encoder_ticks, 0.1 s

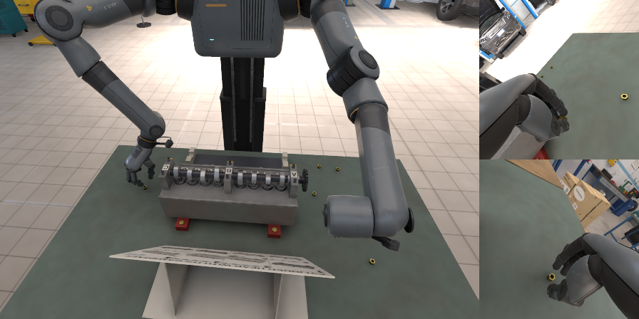R joints 73 59 -133 113 -164 62 -25, 356 -331 37, 1 1 -100, 77 -64 0, 25, tips 17 26 123, 25 68 124, 6 68 124, -13 40 67. L joints 58 29 -47 26 -127 109 -16, 567 299 140, 1 1 -100, 95 -32 0, 4, tips 17 -34 123, 24 -56 125, 6 -53 125, -14 -43 56. Torso joints 830. Base. Camera 912 87 704, -72 -8 -69, -9 100 -2
2874,2723,535,3328,187,2759,1759,25,17,26,123,25,68,124,6,68,124,-13,40,67,2702,2378,1513,2344,601,3286,1866,4,17,-34,123,24,-56,125,6,-53,125,-14,-43,56,830,0,0,2048

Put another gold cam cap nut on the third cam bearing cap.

2873,2723,535,3329,186,2759,1759,25,17,26,123,25,68,124,6,68,124,-13,40,67,2639,2421,1606,2432,709,3332,2146,0,17,-46,120,23,-50,123,6,-48,122,-13,-43,56,830,0,0,2048
